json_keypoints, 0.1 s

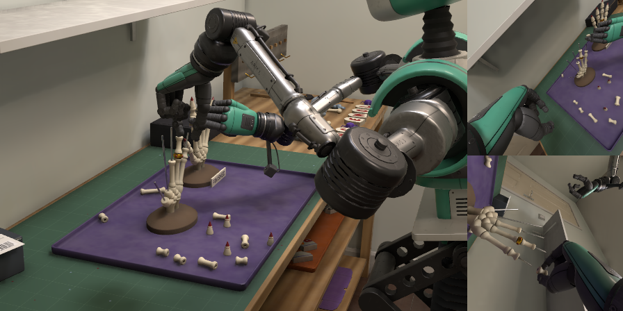R 591 -53 217, 100 2 -1, -1 92 39, 1, tips 15 36 124, 16 58 125, 7 45 63, -10 43 56, -22 42 51. L 460 300 304, 0 -1 -100, -94 33 0, 10, tips 15 -29 125, 15 -65 126, 6 -43 74, -10 -41 66, -22 -39 60. Base. Camera -6 1385 644, 31 -90 -31, -94 -34 3
{"right": {"points": [471.1, -55.6, 218.8, 591.2, -62.8, 213.1, 590.9, -43.5, 221.4], "thumb": [15.3, 35.7, 124.1], "index": [15.8, 58.3, 125.1], "middle": [6.6, 45.1, 62.8], "ring": [-10.1, 43.1, 55.8], "little": [-22.1, 41.6, 50.7]}, "left": {"points": [460.1, 300.5, 423.8, 445.9, 304.9, 303.8, 474.3, 294.9, 303.9], "thumb": [15.1, -29.0, 124.6], "index": [15.3, -64.7, 125.9], "middle": [6.4, -43.4, 74.3], "ring": [-10.3, -40.5, 65.8], "little": [-21.5, -38.8, 59.7]}, "base": [0.0, 0.0, 0.000]}

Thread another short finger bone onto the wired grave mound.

{"right": {"points": [478.2, -50.3, 213.4, 598.2, -58.9, 210.0, 598.1, -40.7, 218.2], "thumb": [16.1, 44.2, 121.1], "index": [16.7, 50.9, 122.4], "middle": [6.6, 45.1, 62.9], "ring": [-10.4, 42.5, 56.0], "little": [-21.7, 41.6, 50.6]}, "left": {"points": [460.0, 300.3, 424.0, 445.5, 304.8, 304.0, 474.4, 294.6, 304.0], "thumb": [15.5, -29.1, 124.5], "index": [15.1, -64.5, 125.9], "middle": [6.1, -43.1, 73.6], "ring": [-10.4, -39.9, 65.6], "little": [-20.7, -38.8, 59.8]}, "base": [0.1, -0.1, 0.000]}
